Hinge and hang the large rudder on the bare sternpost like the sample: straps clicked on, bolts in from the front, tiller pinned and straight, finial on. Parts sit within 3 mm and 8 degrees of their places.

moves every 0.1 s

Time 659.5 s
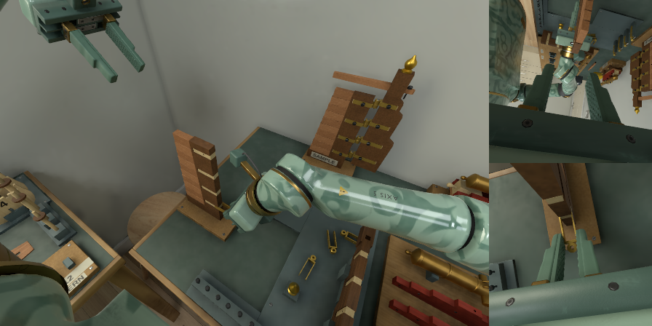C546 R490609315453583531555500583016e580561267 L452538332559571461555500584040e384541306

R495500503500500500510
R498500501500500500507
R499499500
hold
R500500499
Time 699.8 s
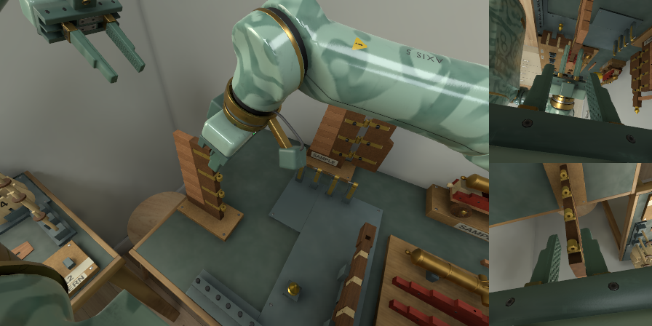C546 R488570316465591524444500417026e571534271 L452538332559571461555500584040e384541306

R511499493
R512498493
R516500496
R524503499
R534507504499500499500
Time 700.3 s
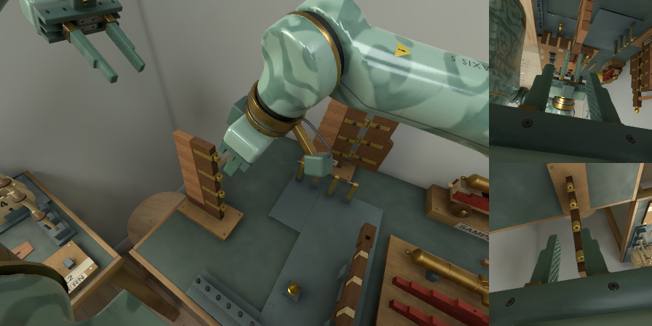C546 R496571314465591524444500417026e579534269 L452538332559571461555500584040e384541306

R541511509499500498500
R545514514498500498500
R547516518498500498500
R547518520499500498500
R547518520499500497500
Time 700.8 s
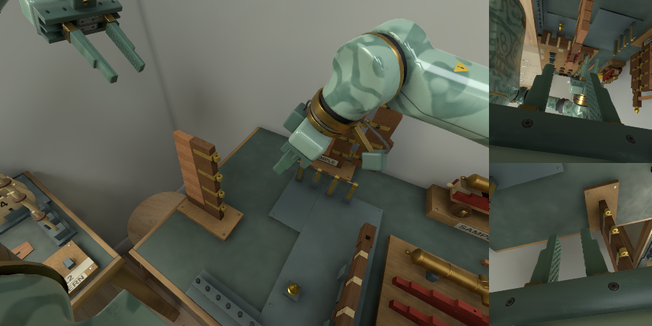C546 R519578321468592521444500417026e591539263 L452538332559571461555500584040e384541306

R547517520498500497500
R547517520498500497500
R547518520499500497500
R547518521499500497500
R543519519
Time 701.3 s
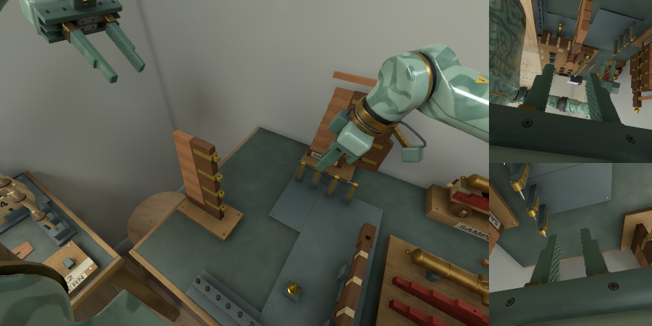C546 R544588332472594518445500417026e596542260 L452538332559571461555500584040e384541306

R538520517499500498500
R529521512
R519520508
R510517504500501499500
R504513502
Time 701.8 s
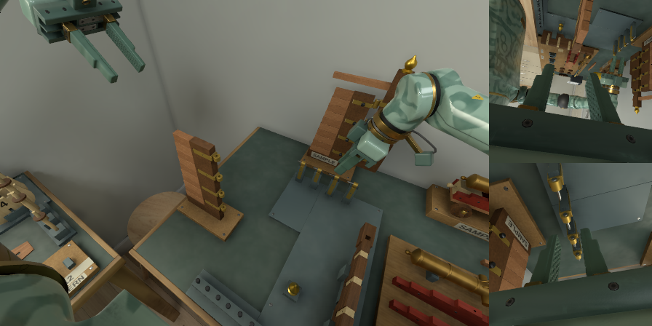C546 R558599338473595517444499417026e595546260 L452538332559571461555500584040e384541306

R500508500
hold
hold
hold
R499505500501500500500
